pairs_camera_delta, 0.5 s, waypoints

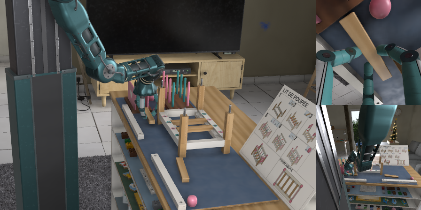R -47 37 1981, 6 92 38, 68 24 -69, 29, tips 0 -22 151, 22 12 153, -19 11 151. Base. Camera 795, 4 -93 -36

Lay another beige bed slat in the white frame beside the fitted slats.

position x=-1 y=-131 z=-74 rotation rx=+7.1 ry=+3.8 rz=-4.4 grip=-15 thumb thumb_x=+0 thumb_y=+5 thumb_z=-2 index index_x=-13 index_y=-8 index_z=-6 middle middle_x=+8 middle_y=-4 middle_z=-3 | base forward=+0 left=+0 turn_left=+0.0
